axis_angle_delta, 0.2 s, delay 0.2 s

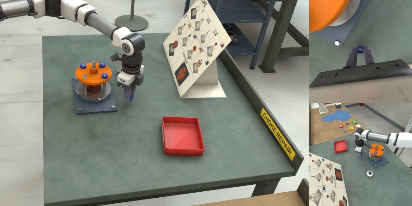R 781 -216 35, 0 0 -100, 80 60 0, 21. Base. Camera 327 -1217 896, 38 68 -62, 90 -42 10

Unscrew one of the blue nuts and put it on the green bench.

position: 0.0 0.0 -2.4; rotation: 0.02 0.03 -1.00 3.9; gripper: 3.6
